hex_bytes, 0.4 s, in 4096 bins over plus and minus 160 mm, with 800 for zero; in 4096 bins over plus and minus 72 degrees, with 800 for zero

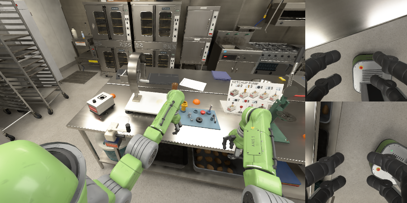R 409 601 338, 0 100 0, 6 0 -100, 30, tips 18 -23 147, 18 23 147, -18 23 147, -18 -23 147. L 115 623 502, 0 100 0, 86 0 -50, 42, tips 18 29 147, 18 -28 146, -18 -28 146, -18 28 146. Base. Head 27 38. Camera 789, 0 62 78, 100 0 0

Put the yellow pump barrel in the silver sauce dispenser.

8087F4809800800800C2880080080080080080080080080080080080080E7FF80C800800800AAE800800800800800800800800800800800800A1F86F803800800
